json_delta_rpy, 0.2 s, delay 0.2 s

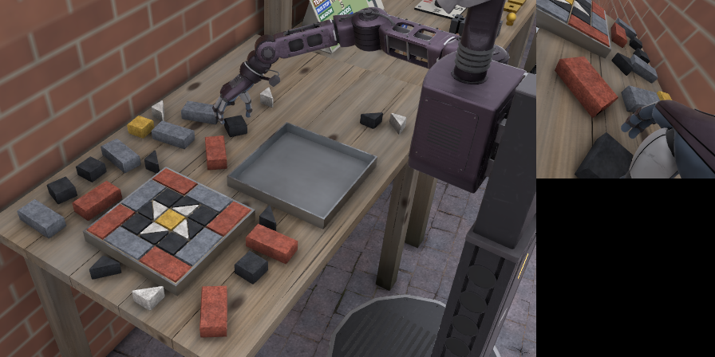R 629 21 50, 0 0 -100, 56 83 0, 61, tips 13 2 104, 20 76 105, 5 77 105, -8 34 56, -18 33 50. Base. Camera -251 1064 1002, 45 -61 -65, -80 -59 0

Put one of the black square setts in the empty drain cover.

{"arm": {"position": {"x": 0.1, "y": 0.3, "z": -5.5}, "grip": 0.55, "thumb": {"thumb_x": 0.1, "thumb_y": 4.2, "thumb_z": 0.0}, "index": {"index_x": 0.0, "index_y": -3.1, "index_z": 0.0}, "middle": {"middle_x": 0.0, "middle_y": -3.7, "middle_z": 0.0}}}
